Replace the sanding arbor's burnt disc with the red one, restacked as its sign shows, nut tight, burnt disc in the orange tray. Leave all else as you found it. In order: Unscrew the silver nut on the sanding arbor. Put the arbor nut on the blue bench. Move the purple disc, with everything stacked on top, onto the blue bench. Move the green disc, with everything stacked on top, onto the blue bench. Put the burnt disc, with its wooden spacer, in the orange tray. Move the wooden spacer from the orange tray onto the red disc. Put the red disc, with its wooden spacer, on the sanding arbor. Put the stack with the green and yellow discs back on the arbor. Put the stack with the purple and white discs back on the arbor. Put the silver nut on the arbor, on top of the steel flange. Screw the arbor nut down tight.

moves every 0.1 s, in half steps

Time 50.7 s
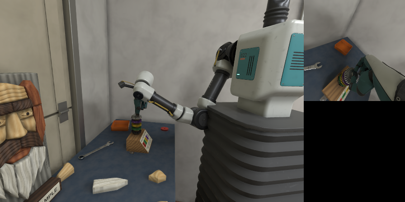C513 R482562439494600498483501598006t517532606i518562608m507544574r490541566l478539559e557554412

R502498499503446496500i500495500
R502498499503428496500t500499500i500499500
R500498500502406495500t500500499i500497498
R500498500504390495500t500504497i501494496m500500497r500500497l500500498
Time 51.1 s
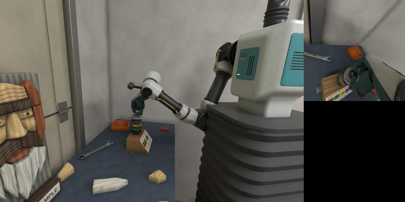C513 R482563439499600497435501576005t517532606i518560608m507544574r490541566l478539559e563558415

R500498500505384497500t501507497i502492496l501500497
R499496498504386498500t501506497m500500497r500500497
R499496498502392499500t501507497i502491497m500500497r500500497l501501498
R499496498500396500500m500500497l501501498
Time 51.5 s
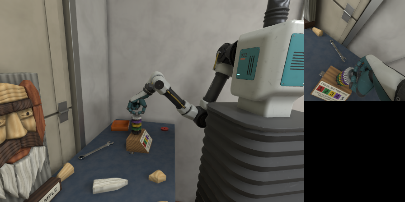C513 R481562440501600500401501511004t518533606i519560608m507544569r490541561l479540556e569561436

R498498496500400500500m500500497r500500497l500500498
R500498496500398500500t501508496m500500497l500500498
R500498496500396500500m500500497r500501497l500500498
R500498496500390500500
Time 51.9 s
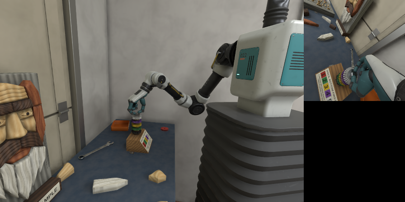C513 R481562439500600501417501443004t517533606i519560608m507544565r490541558l479540553e569553466

R500498496501386502500i500491495m500500497r500501498l500501498
R500498496502384504500
R500498496501382506500
R500498496501382506500m500501499r500501499l500501499
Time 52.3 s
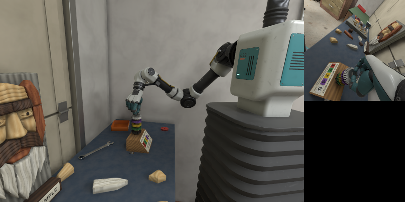C513 R481562439496600501482501402004t518533606i518560608m507544563r490542557l478541552e558544473

R500498496499396507500
R500498496498434505500
R501498497499474503500
hold
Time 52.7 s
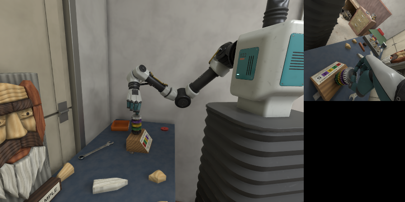C513 R481562439493600498522500402004t519533606i518560608m507545562r490542556l478542551e549542467

hold
hold
R501498497502510499500t499507497i501492496
R501498497501524497500t500503498i501496498
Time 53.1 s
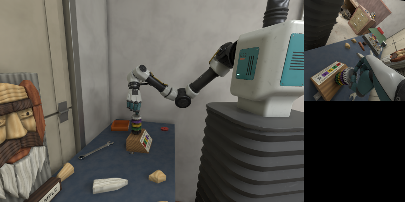C513 R481562439493600500518501402004t518533606i518560608m507545562r490542556l478542551e549542466

R502498499500548496500t500499500i500501500
R500498500500574496500t501497500i500503500
R500498500500598496500t500495502i499505500
R503498501497612495500t500494501i499506500m500499504r500498502l500499501
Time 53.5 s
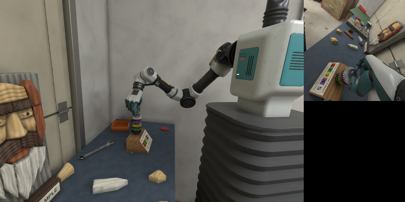C513 R480562439497600502465501406010t519529607i518564608m507545562r490542556l478542551e558544473

R504498500497618495500t499497500m500498507r500499504l501498505
R504498498496618497500t499500499i500502500m500498507l500499503
R503496496497614499500m500500506r500499506l501499505
R501496497500610500500m499501505l500499504
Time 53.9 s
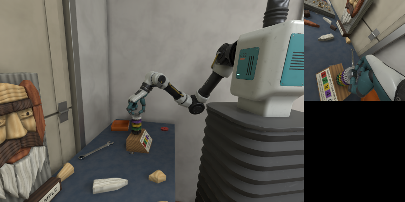C513 R481562439500600500409500458012t518527607i517567608m507543571r490540562l479540556e569552467

R501498497500604500500r500499505
R503500496500602500500r500500502l500500502
R504500498501602497500m500500501r500500502
R505498497501608497500l501500501
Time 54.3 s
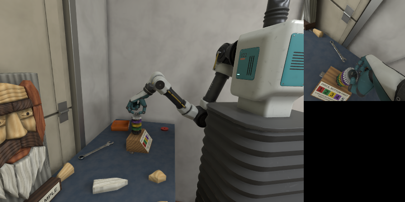C513 R481562440500600498404500527012t517528607i517567608m506544574r491540566l478540559e569561437

R504498495499612498500
R504498495498618501500
R504498494496620502500
R504498494497624504500
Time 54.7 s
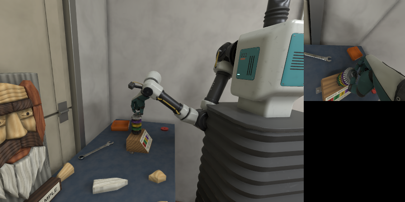C513 R482562439496600497452501588012t517528607i517567608m506543574r491540566l479539559e564558416

R504498494498614505500
R502498495500572504500
R500496496501530502500
R503496496
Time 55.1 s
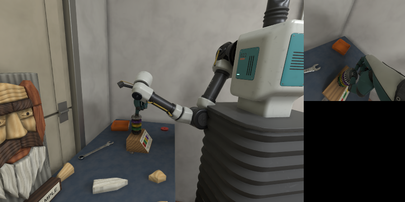C513 R482562439493600499493500600012t517528607i517567608m506543574r491540566l479539559e557554411

hold
hold
hold
R501498497499496498500t500505500i500495500
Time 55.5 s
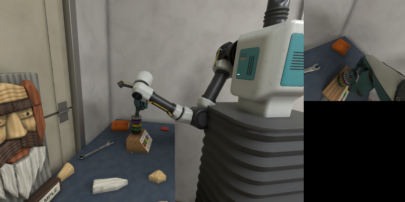C513 R482562439493600499492500600012t518528607i517567608m506543574r491540566l479539559e556554411

R501498497499490498500
R502496499499478498500i501495500
R502496499501464497500i501494500
R503496501503444496500i500499500
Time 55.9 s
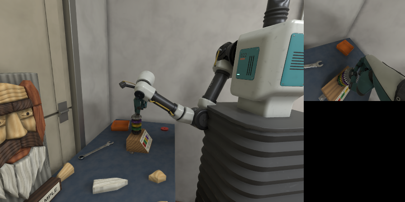C513 R482562439495600498475501597005t518532607i518561609m506543574r491540566l479539559e558555412

R500498500503426496500t500498499i500498498
R500498500503408496500t500502497i501495496m500500498r500501498l500500498
R500498500503392496500t500506496i501492495m500500497r500500497
R500496500504386498500m500500497l500500497
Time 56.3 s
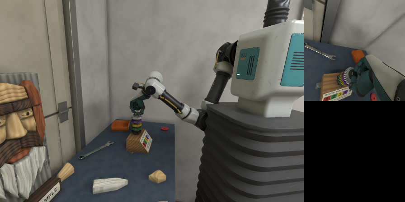C513 R482563439500600498421501562005t517532605i518561607m506544572r491540564l479539558e565559419

R499496498504384498500t501507498i502492497m500500497r500500497
R499496498503392501500m500500497r500500497l501500498
R499496498503396501500t501507497i501492497m500500497l501501498
R498496496500398500500t502508496i501492496m500500497r499500497l500501498
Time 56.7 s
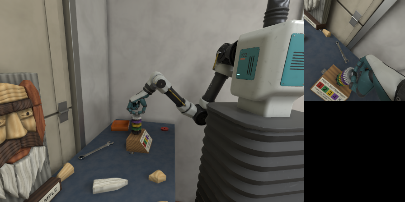C513 R481562439500600501400500493004t517532606i518560608m506544568r491540561l479540555e570560443

R498498496500398500500t501508496i501491496m500500497l500500498
R498498496500396500500m500500497r500500497l500500498
R500498496500392500500
R500498496503386501500m500501498r500501498l500501498
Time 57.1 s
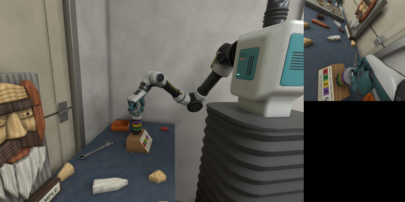C513 R481562439499600502430501429004t517533606i518560608m506544565r490540558l479540553e567549471

R500498496502384504500
R500498496501380506500
R500496496501382506500m500501499r500501499l500501499
R500496496499396507500
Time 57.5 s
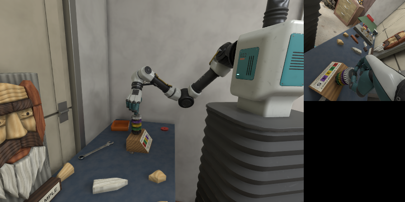C513 R481562439494600501502501400005t518533606i518560608m506545563r490541557l478542551e554543471

R500496496500434504500
R501496497498474501500t501508496r499502499
R501498497500496500500
hold
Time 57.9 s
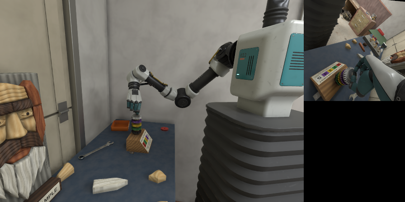C513 R481562439493600498522500402005t518533606i518560608m506545563r490543556l478542551e548542466

hold
R501498497502510499500i501492496
R501498497501524497500t500503498i501496498
R500498500500550496500t500499500i500501500
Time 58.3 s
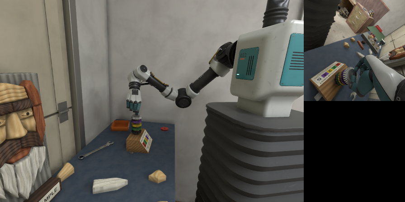C513 R481562439494600500512500401005t518532606i518560608m506545563r490543556l478542551e550542467

R500498500500574496500t500497501i500503500
R502498499499598494500t500495501i499505500
R503498501499612494500t500494502i499506500m500499504r500499502l500499501
R503498501498618496500t499497500m500499506r500498506l501498505
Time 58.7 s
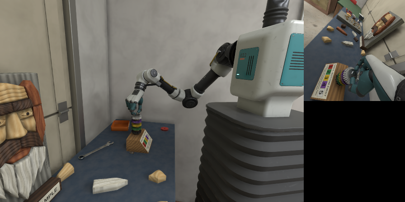C513 R481562439499600502447501415013t518527608i517566608m506545565r490542557l478541551e561544474

R504496498497620499500t500500499i500502500m500500506r500499505l500498504
R503496496497614499500m500500506r500499503l501498504
R503496496497608499500t500501499m500499505r500500502l501498503
R502498499500604500500m500499504r500500502l501499503
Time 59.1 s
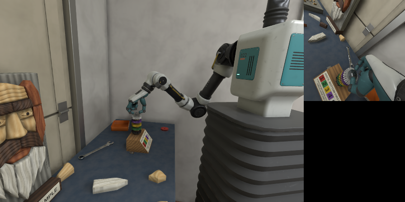C513 R481562439500600499403500475013t518527606i517567608m506544573r490541562l479538557e570555461

R504500498502602499500r500500502
R504500498501602497500r500500502
R504500498499608498500r500500502l500500501
R505500497499614498500r500500502
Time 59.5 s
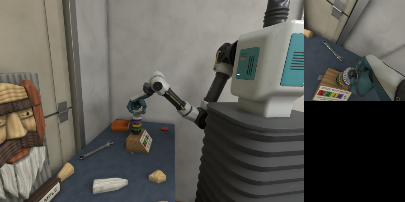C513 R482562440499600498411500545012t518528606i517567608m506544574r490541565l479538559e568561431

R504498495498618501500l500501501
R504498494498620501500r500499501
R503498492497622504500
R503498492498612505500
